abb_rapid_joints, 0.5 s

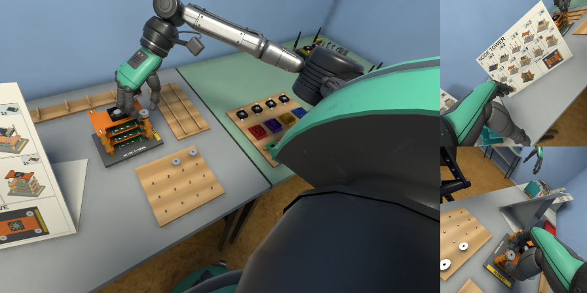R joints 63 59 -50 94 106 -80 -61, 490 -230 126, 0 1 -100, 4 100 1, 26, tips 15 26 124, 23 67 125, 6 68 125, -10 39 64, -21 39 59. L joints 59 116 -50 127 115 -48 -17, 383 371 213, 0 0 -100, -88 48 0, 96, tips 15 12 123, 21 -106 124, 4 -106 125, -13 -107 122, -28 -104 102. Torso joints 237. Base. Head -46 46. Camera 112 -58 483, 38 -50 -78, -71 -70 9
T_ROB_R: MoveAbsJ [62.8,59.0,-50.3,93.6,106.0,-80.3,-60.7], vmax, fine, tool0;
T_ROB_R: g_MoveTo 26.4;
T_ROB_R: Set_thumb [15.2,26.1,124.0];
T_ROB_R: Set_index [23.5,67.4,124.8];
T_ROB_R: Set_middle [6.2,67.7,125.2];
T_ROB_R: Set_ring [-9.9,39.5,64.0];
T_ROB_R: Set_little [-21.2,38.9,58.7];
T_ROB_L: MoveAbsJ [59.0,115.9,-50.3,126.5,115.5,-48.1,-17.4], vmax, fine, tool0;
T_ROB_L: g_MoveTo 96.0;
T_ROB_L: Set_thumb [15.1,12.0,123.1];
T_ROB_L: Set_index [21.1,-105.7,124.2];
T_ROB_L: Set_middle [4.0,-106.2,125.3];
T_ROB_L: Set_ring [-12.5,-106.9,121.5];
T_ROB_L: Set_little [-28.1,-104.4,102.2];
Set_torso [237.3];
Set_base [0.0,0.0,0.0];
Set_head [-45.8,46.1];

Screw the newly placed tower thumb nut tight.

T_ROB_R: MoveAbsJ [71.7,42.7,-54.7,73.5,105.2,-109.2,-98.4], vmax, fine, tool0;
T_ROB_R: g_MoveTo 26.5;
T_ROB_R: Set_thumb [15.4,26.1,124.1];
T_ROB_R: Set_index [23.5,66.7,124.8];
T_ROB_R: Set_middle [6.7,67.6,125.2];
T_ROB_R: Set_ring [-9.9,40.4,65.9];
T_ROB_R: Set_little [-21.1,39.0,59.4];
T_ROB_L: MoveAbsJ [59.0,116.0,-50.3,126.7,115.5,-48.1,-17.3], vmax, fine, tool0;
